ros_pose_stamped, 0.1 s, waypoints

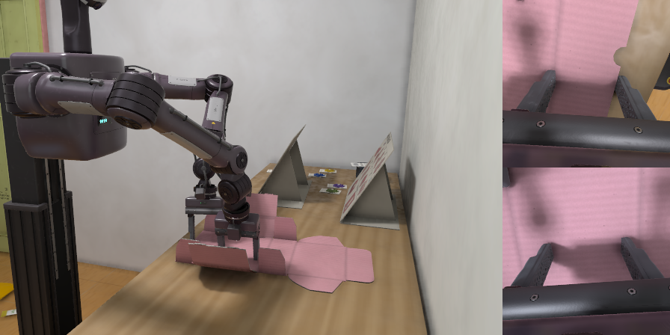R 507 -27 17, 1 26 -96, 100 -1 0, 81. L 386 61 15, 5 -14 -99, -100 -5 -4, 72. Base. Camera 737 -1063 503, -19 96 -23, 98 19 2
right_pose: {position: {x: 0.5073, y: -0.0270, z: 0.0168}, orientation: {x: -0.704, y: -0.697, z: -0.096, w: 0.093}}
right_gripper: {position: 0.0812}
left_pose: {position: {x: 0.3858, y: 0.0606, z: 0.0149}, orientation: {x: 0.723, y: -0.687, z: 0.065, w: 0.035}}
left_gripper: {position: 0.0717}
base: {forward: 0.0000, left: 0.0000, turn_left: 0.000}

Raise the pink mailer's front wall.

right_pose: {position: {x: 0.5024, y: -0.0272, z: 0.0032}, orientation: {x: -0.703, y: -0.699, z: -0.094, w: 0.092}}
right_gripper: {position: 0.0815}
left_pose: {position: {x: 0.3942, y: 0.0618, z: 0.0180}, orientation: {x: 0.708, y: -0.688, z: 0.138, w: 0.081}}
left_gripper: {position: 0.0701}
base: {forward: 0.0001, left: 0.0002, turn_left: 0.000}
